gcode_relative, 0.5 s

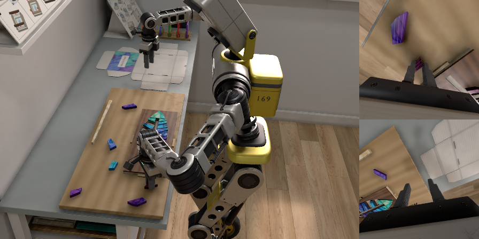R 390 -402 169, 0 0 -100, -29 -96 0, 45. L 310 243 39, -1 1 -100, 47 -88 -1, 19. Base. Camera 180 1257 1097, 3 -80 -60, -100 -6 3

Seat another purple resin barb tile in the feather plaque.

T2 G91 G1 X0.1 Y-4.1 Z20.5 A0.2 B-0.2 C0.8 S16.2
